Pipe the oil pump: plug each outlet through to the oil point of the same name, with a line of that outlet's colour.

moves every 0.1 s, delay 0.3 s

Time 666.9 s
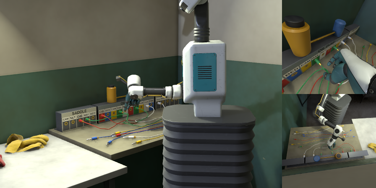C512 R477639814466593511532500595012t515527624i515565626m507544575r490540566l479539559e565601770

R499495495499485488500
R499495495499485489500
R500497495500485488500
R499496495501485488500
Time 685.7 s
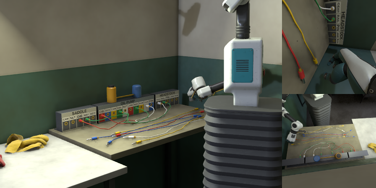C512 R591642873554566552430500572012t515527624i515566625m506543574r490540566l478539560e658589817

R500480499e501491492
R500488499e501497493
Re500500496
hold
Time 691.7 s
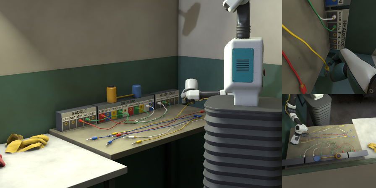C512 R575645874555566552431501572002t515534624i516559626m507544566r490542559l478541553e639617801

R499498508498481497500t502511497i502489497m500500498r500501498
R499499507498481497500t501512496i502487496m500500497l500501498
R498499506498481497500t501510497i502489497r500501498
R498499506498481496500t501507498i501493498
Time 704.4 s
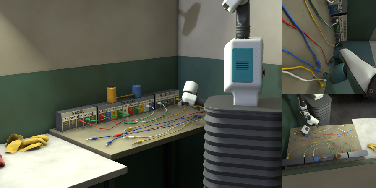C512 R581645829560573534451500587011t515528624i515566626m506543574r490540566l479539560e634634766

hold
hold
hold
R497502504
R495507508500501500500
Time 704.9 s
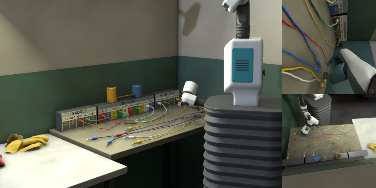C512 R581645829560573533451500587011t515528624i515566626m506543574r490540566l479539560e634634766

R493515511
R493522511500501501500
R495522507
R497516503
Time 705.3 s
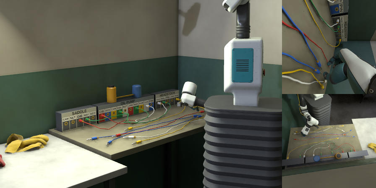C512 R580648831560573533452500588011t515528624i515566626m506543574r490540566l479539560e633633768

R499511500
R500506499t500504500i500495500
R500503499
R500503499t501504500i501494500
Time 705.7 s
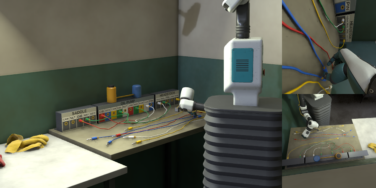C512 R578657834560573532452500588011t515528624i515566626m506543574r490540566l479539560e633633768

Rt501504500i501492499
Rt501504500i501492499
R501502498t501504500i501491499
Rt500504500i501491499
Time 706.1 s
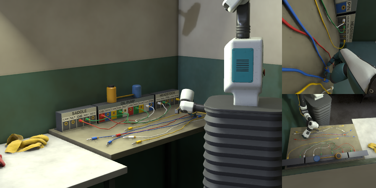C512 R577657835559573533452499588008t514531624i515565626m506543574r490540566l479539560e633633768

R502501498t500504500i501491499
Rt501500500i501493499
Rt501504498i502490497r500500499l500501499
R501501498t501509497i502487495m501500497r500500497l501501498
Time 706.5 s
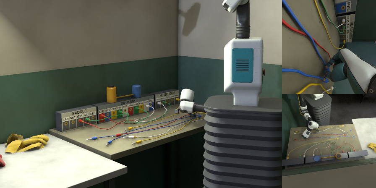C512 R577657835559573533452499588003t514534625i515561627m506543574r490540566l479539560e633633768

Rt502512496i503485494l501500497
Rr500500497l501500497
R500500498t501512496m500500497r500500497
R498497497i502487496m500500497l500500498
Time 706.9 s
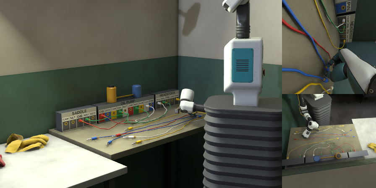C512 R577657835559573533452499588001t515534624i516559626m506543572r490540564l479539558e633633768

R495492495m500500497r500500497l500500498
R489482494t501510497i502488496m500500497l500500498
R482474496t501506499i501492498m500500497r500500497l500501498
R474468506t501505499i501493498r499501498
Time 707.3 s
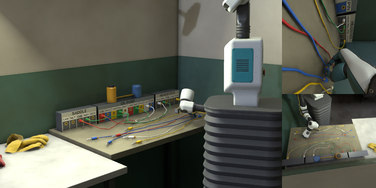C512 R577657834560573533452500588001t515535624i516558626m507543569r491540561l479539555e632634767

R469467518t501506498m500501499l500501499
R470474527500497499500t501507498r499502500l500501500
R476482530499493499500m500500501r500501501
R484489527499487499500
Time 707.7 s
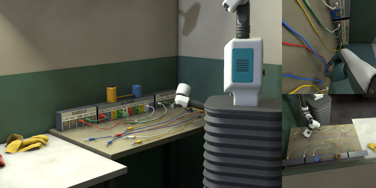C512 R568646835560573533452500588002t515534625i516558626m507544566r490540558l479540553e618633771

R491493520499483499500t501508498
R495496514499481499500t501509497i501491497m500500499r500501499
R495497513499481500500t501511497i502490497m500501498r500501498l500500499
R496498513499480499500i502489497
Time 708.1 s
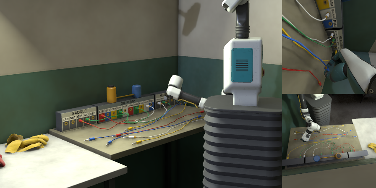C512 R559640848556573539441502581002t515534624i516558626m507544566r490541559l478541553e615629781

R496498513499480499500t501510497i502490497m500501498r500501498l500501498
R497499513498481499500t501511497i501489496m500500498
R497499512498481499500t501510497i501490496
R498499512499481498500t501511497i501489496
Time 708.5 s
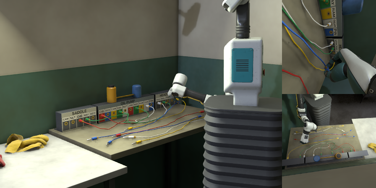C512 R556639854545573552420505560002t515534624i516558626m507545565r490542557l478541552e626625790

R498500512500481498500t501512496i502488496
R499500512499481498500t501511497i502489497
R499500512499481498500t501510497i502490497
R499500513500481499500t501511497i502489497
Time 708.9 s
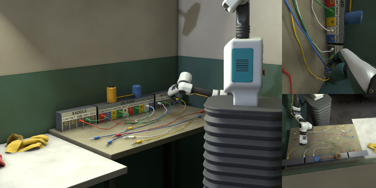C512 R555639861530573562407509536002t515534624i516558626m507545563r490543556l478542551e637617801

R499501513500481499500i502487496
R499501513500481498500t502512496
R499501514500481498500
R499502514500481498500i502487495
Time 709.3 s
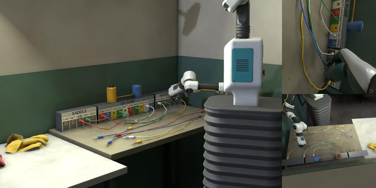C512 R554640867514572568401511508002t515535624i516559626m507545563r490543556l478542551e648601813

R500503514500481498500t501510497i502488496
R501503514500481498500t500509497i501489496
R501502515500481498500t500506499i500493498
R501503516501482498500i500494498m500500501r500500501l501499501
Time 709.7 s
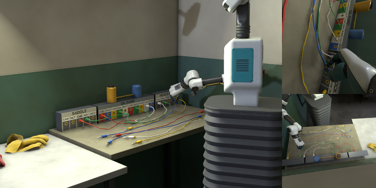C512 R553642873497572569403515480001t516535624i516558626m507545563r490543556l478542551e651586821

R501503515501484498500m500500502r500499502l501499502
R502504514501485498500t501507498m500500503
R502504513501485499500i501492498
R501504511501487499500i501493498r500500501
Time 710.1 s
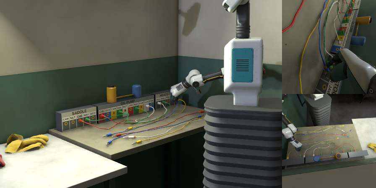C512 R552644880481572567412518455002t515534625i516559626m507545563r490543557l478542552e649580824

R501504509501489499500t500506498
R501503507500492499500l500499501
R501501504500494499500
R500500501
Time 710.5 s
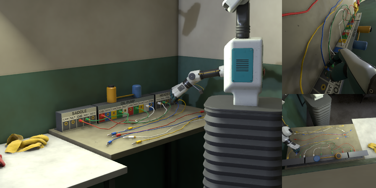C512 R553646886469572563423520439002t516534624i516559626m507545566r490542559l479541553e644584824

hold
hold
hold
hold
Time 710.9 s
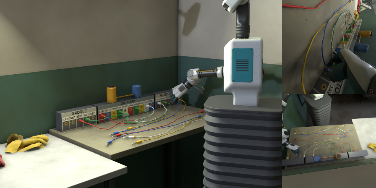C512 R553647888465572560428521434002t516534624i516559626m507545566r490542559l479540554e642586824

hold
R501497498
hold
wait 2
R500498500500498500500
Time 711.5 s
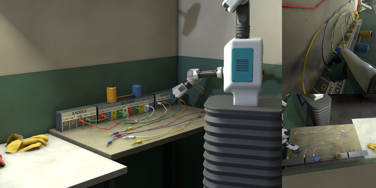C512 R553647888466572560428521434002t516534624i516559626m507545566r490542559l479540554e642585824

R499497501500496500500
R497497502
R497498502
R497498502
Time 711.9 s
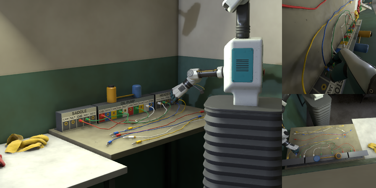C512 R553647888465572560429521433002t516534624i516559626m507545566r490542559l479540554e642586824

R497498502
R497498501
R497498501
hold
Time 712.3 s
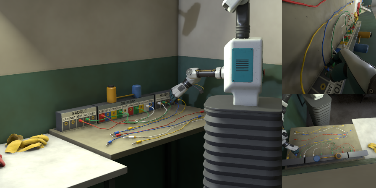C512 R551647890463572559430521431002t516534624i516559626m507545566r490542559l479540554e638588823

R500498499
hold
hold
Rt500511496i502488496m500499501
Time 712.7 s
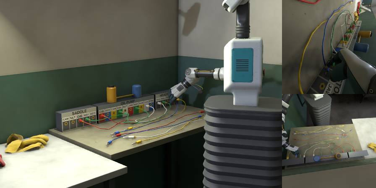C512 R550647891463572559430521431002t515534624i516559626m507545566r490542559l479540554e636590823

R500498499t500518493i503481493
R500497500t501522492i504477491m500500499r499500499l500501499
R499497501m500501498r499501498l500501498
R498497503500499500500m500500497
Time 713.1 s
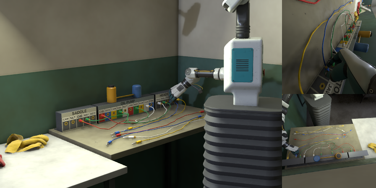C512 R550647891463572559430521431001t515535624i516559626m507544566r490542559l479540554e636590823

R496498504m500501498r500501498l500501498
R494497505t503522491i501475489m500501498
R493497506t504526488i502470485
R494497507500499499500t504530486i503466482r500500499
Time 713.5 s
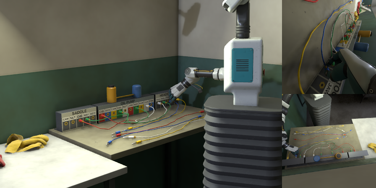C512 R550647892463572559431521431000t515536624i519558627m507544564r490543557l478541552e633591823

R495497507t505534483i507463479
R495496507t505537479i508459475
R495496506t506540476i509456471
R496496506
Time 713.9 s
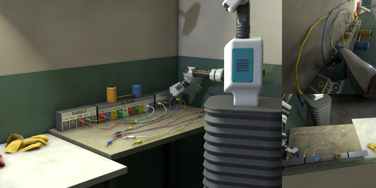C512 R548647894463573557432520430000t516537624i516559627m507545563r490543556l478542551e628593822

R496496506
R495496506t505538477i510454470
R494496506t505536478
hold
